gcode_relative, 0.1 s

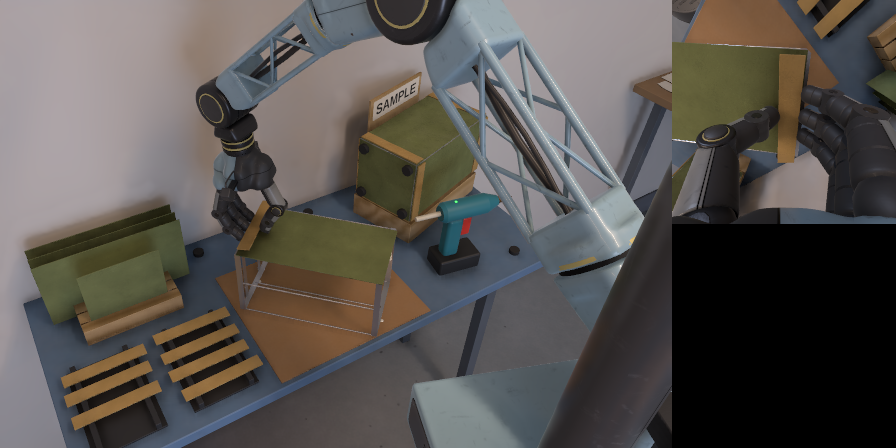R 691 391 187, -5 -12 -99, 42 90 -13, 22, tips 0 -17 175, 30 28 178, 0 28 178, -30 29 178. Base. Camera -243 426 986, 74 -16 -65, -19 -98 3

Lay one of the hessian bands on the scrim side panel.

G91 G1 X0.3 Y-0.1 Z-1.0 A0.0 B0.0 C0.0 S7.3
M100 (thumb) 0.0 -2.1 1.0
M100 (index) 0.0 0.9 0.2
M100 (middle) 0.0 1.6 0.3
M100 (ring) 0.0 1.5 0.2
